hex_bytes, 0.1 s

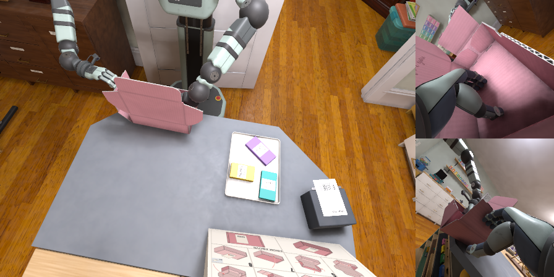R -320 688 592, 69 67 -28, 57 -74 -37, 60, tips 13 2 104, 18 75 106, 3 75 105, -11 76 102. L -100 751 499, -1 100 0, 100 1 -4, 62, tips 14 -1 104, 18 -75 105, 4 -74 105, -11 -76 102. Base. Camera 765, 4 88 47, 100 -5 0

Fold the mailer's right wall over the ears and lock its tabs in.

7C788885781B8687473FE80080080080080080080080080080080080080080080080080080043C800800800800800800800800800800800800800800800
